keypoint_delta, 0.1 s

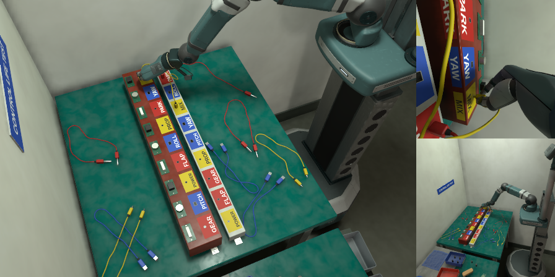R -252 1128 1046, -50 69 52, -78 -9 -62, 1, tips 16 35 124, 16 56 126, 7 45 63. Base. Camera 1226, 0 83 55, 100 0 0

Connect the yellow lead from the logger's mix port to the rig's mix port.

R498502506499500497506501503t502508497i502491497m500500500 B500500500
